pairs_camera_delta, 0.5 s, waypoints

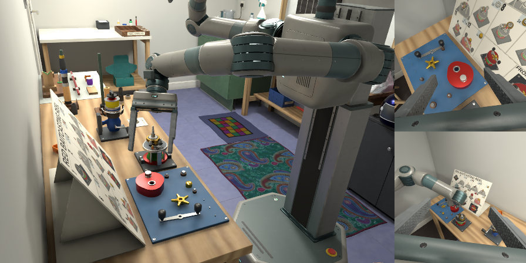R -36 -485 1143, -30 75 -59, -91 -3 42, 128. L -136 48 933, -7 96 -26, -100 -6 3, 103. Base. Camera 575, 5 -89 -45

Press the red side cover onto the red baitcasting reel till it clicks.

R: position x=+0 y=+0 z=+0 rotation rx=+0.1 ry=+0.0 rz=+0.0 | L: position x=+2 y=+60 z=-20 rotation rx=+1.4 ry=-23.8 rz=-11.5 | base forward=+0 left=+0 turn_left=+0.0
